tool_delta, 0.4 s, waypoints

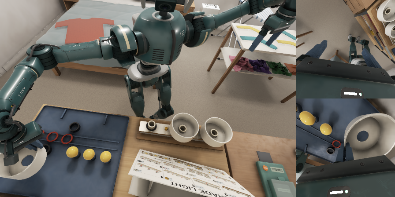R -386 570 164, 0 100 0, -78 0 -62, 4. L 531 334 561, 0 100 0, -89 0 -46, 110. Base. Camera 736, 5 81 58, 100 -7 0

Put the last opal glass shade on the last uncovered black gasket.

R547358500500500500496 L500500501
